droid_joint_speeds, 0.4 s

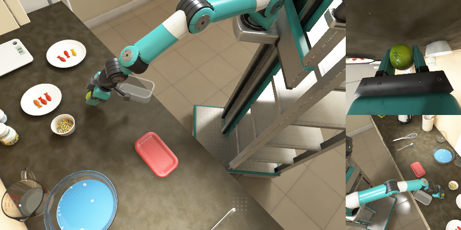R joints -35 77 47 17 21 15, 862 258 965, 59 8 -80, -15 99 -1, 41. Torso joints 818. Camera 582 713 1696, -4 -49 -87, -99 -6 8

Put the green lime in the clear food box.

[0.15, -0.51, 0.74, -0.48, -0.16, -0.52, 0.66, 0.000]
